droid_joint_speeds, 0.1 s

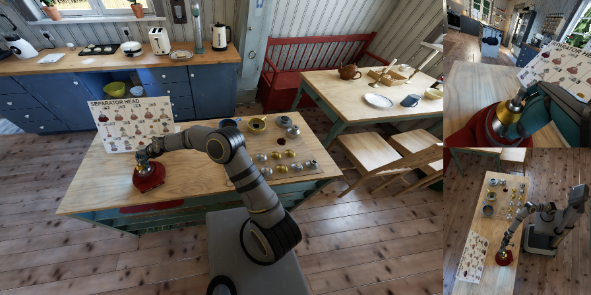R joints -22 53 30 79 14 12 -15, 442 474 107, -24 36 -90, 73 67 7, 34, tips 13 6 105, 13 69 106, 5 37 59. Torso joints 560. Base. Head -8 52. Camera 14 149 725, 61 -9 -79, -15 -99 0

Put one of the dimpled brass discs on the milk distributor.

[-0.02, 0.09, -0.02, -0.05, -0.01, -0.01, -0.01, 0.61, 0.000, 0.000, 0.000, 0.000, 0.000, 0.000, 0.000, 0.000, 0.000, 0.000, 0.000, 0.000, 0.00, 0.00, 0.00]
